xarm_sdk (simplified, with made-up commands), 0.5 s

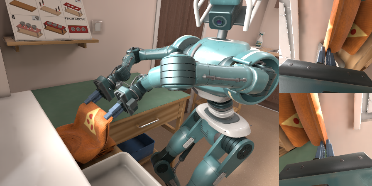R 575 -69 155, 78 37 -50, 46 21 86, 7. L 507 70 157, 79 39 -48, -44 -20 -87, 7. Base. Camera 582 659 516, -28 -88 -39, -96 28 7
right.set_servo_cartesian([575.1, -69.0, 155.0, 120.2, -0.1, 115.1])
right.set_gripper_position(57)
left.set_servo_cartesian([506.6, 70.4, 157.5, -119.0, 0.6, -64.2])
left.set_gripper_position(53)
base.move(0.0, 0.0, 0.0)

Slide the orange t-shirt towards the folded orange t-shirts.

right.set_servo_cartesian([552.2, -80.2, 120.9, 120.1, 0.0, 115.1])
right.set_gripper_position(34)
left.set_servo_cartesian([483.3, 59.3, 122.6, -118.9, 0.7, -64.1])
left.set_gripper_position(45)
base.move(0.0, -0.1, 0.0)
